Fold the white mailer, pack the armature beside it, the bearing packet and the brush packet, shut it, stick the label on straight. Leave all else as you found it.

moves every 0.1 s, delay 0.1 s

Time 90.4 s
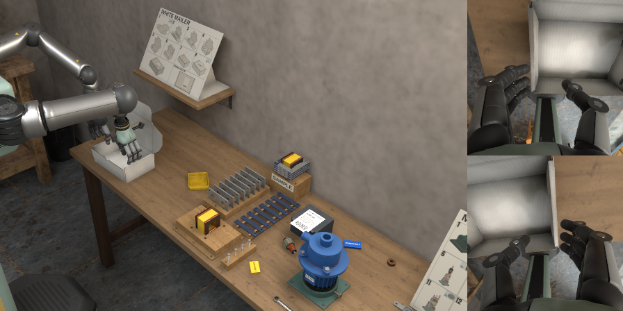C535 R392810686505600505571500429050t500465645i523533646m500533647r477533647e408706619 L359809715505600504571500429052t500537645i523468646m500467647r477467646e297699737

hold
hold
R499499499
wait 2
R493505501500498500500 L500506495500498500500
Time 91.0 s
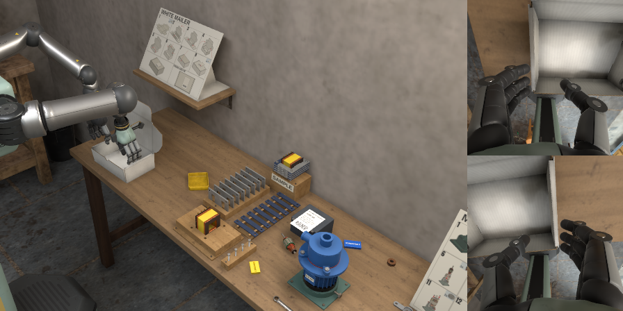C535 R392810686505600505571500429050t500465645i523533646m500533647r477533647e408706619 L359809715505600504571500429050t500535645i523468646m500467647r477467646e297699737

R488511503500497500500 L500512491500496500500
R491513503500497500500 L500512492
R496510501 L499510496
R498509499 L499509499
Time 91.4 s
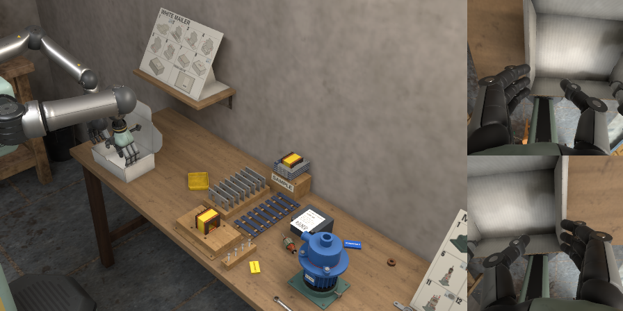C535 R389814687505600505573500432050t500465645i523533646m500533647r477533646e407709621 L360814713505600504573500432050t500535645i523468646m500467647r477467646e299702736

R498511499 L499507500
R498511499 L499506500r500500501
hold
hold
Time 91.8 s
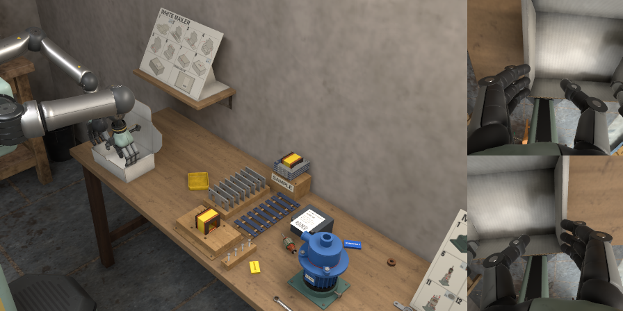C535 R388815687506600504573498432050t500465645i523533646m500533646r477533645e406709623 L360815712504600505573500432050t500535645i523468646m500467647r477467645e300704736

hold
Rr500499503 Lr500499502
hold
Rm500501501
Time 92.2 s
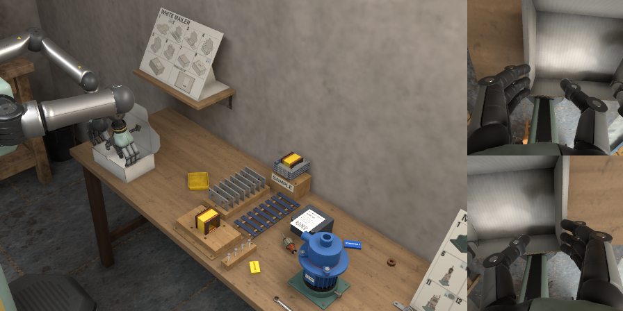C535 R388815687506600503573498432050t500465645i523533646m500533646r477533645e406710624 L360815712504600505573501432050t500535645i523468646m500467647r477467645e300704735

R498508498 Lr500499503
R499501497r500500504 L498497501
R501492496 L497487502r500498503
R503483495 L495479503r500499501
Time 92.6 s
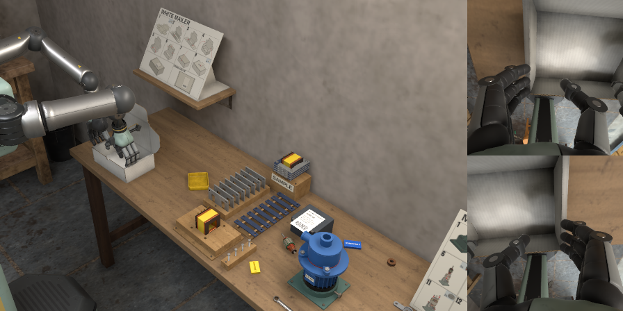C535 R389815687505600503573498432051t500465645i523533646m500533647r477532648e406709623 L359814713503600504573501432050t500535645i523468646m500467647r477467648e300703735

R504476494r500500499 L493475503r500501499
R501482494e503487493 L494483502
Rm500499499r500500498
Lr500500499
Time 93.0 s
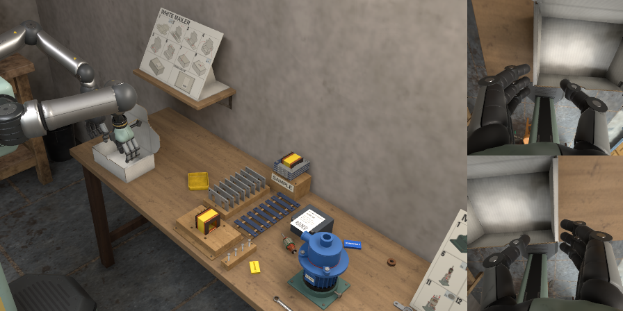C535 R390807685505600505573500432051t500465645i523533646m500534647r477533648e408704619 L357806714505600505573500432050t500535645i523468646m500467647r477467647e295698738

L500500500
hold
hold
hold
